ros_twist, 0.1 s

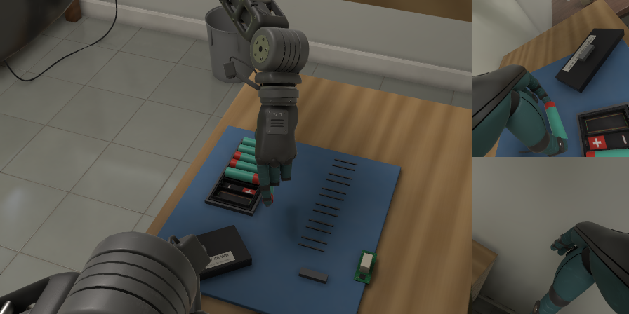R 535 -382 309, 0 0 -100, 100 0 0, 96, tips 15 -12 123, 21 106 124, 4 106 125, -13 107 122. L 334 171 73, 1 1 -100, -31 95 0, 40, tips 15 -9 125, 15 -84 126, 6 -44 63, -10 -43 56. Camera 578 -591 830, -28 70 -66, 93 36 -1

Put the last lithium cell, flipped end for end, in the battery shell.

right_twist: {linear: {x: 0.000, y: 0.000, z: 0.000}, angular: {x: 0.00, y: 0.00, z: 0.00}}
right_gripper: {position: 0.096}
right_thumb: {thumb_x: 0.000, thumb_y: 0.000, thumb_z: 0.000}
right_index: {index_x: 0.000, index_y: 0.000, index_z: 0.000}
right_middle: {middle_x: 0.000, middle_y: 0.000, middle_z: 0.000}
right_ring: {ring_x: 0.000, ring_y: 0.000, ring_z: 0.000}
left_twist: {linear: {x: -0.083, y: 0.028, z: -0.017}, angular: {x: -0.01, y: -0.02, z: 1.55}}
left_gripper: {position: 0.025}
left_thumb: {thumb_x: 0.000, thumb_y: 0.000, thumb_z: 0.000}
left_index: {index_x: 0.000, index_y: 0.000, index_z: 0.000}
left_middle: {middle_x: 0.000, middle_y: 0.000, middle_z: 0.000}
left_ring: {ring_x: 0.000, ring_y: 0.000, ring_z: 0.000}
